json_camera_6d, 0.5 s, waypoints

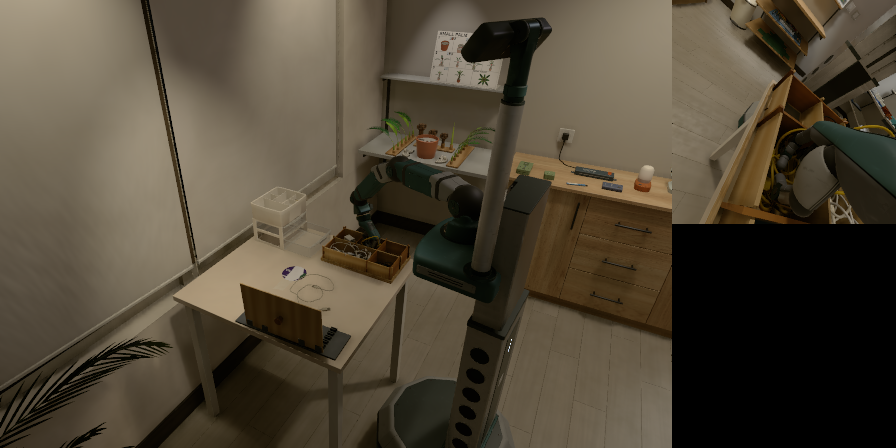R 146 111 2033, -18 83 53, 64 51 -58, 0, tips 15 37 114, 22 55 113, 7 45 63. Base. Camera 1151, 0 -86 -51
{"arm": {"position": [0.146, 0.111, 2.033], "rotation": [0.748, -0.238, 0.619, 0.639, 0.510, -0.576], "gripper": 0.000, "thumb": [0.015, 0.037, 0.114], "index": [0.022, 0.055, 0.113], "middle": [0.007, 0.045, 0.063]}, "base": [0.000, 0.000, 0.000]}

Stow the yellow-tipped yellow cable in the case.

{"arm": {"position": [0.146, 0.112, 2.033], "rotation": [0.749, -0.236, 0.620, 0.638, 0.510, -0.576], "gripper": 0.010, "thumb": [0.011, 0.028, 0.120], "index": [0.021, 0.060, 0.117], "middle": [0.007, 0.045, 0.063]}, "base": [0.000, 0.000, 0.000]}
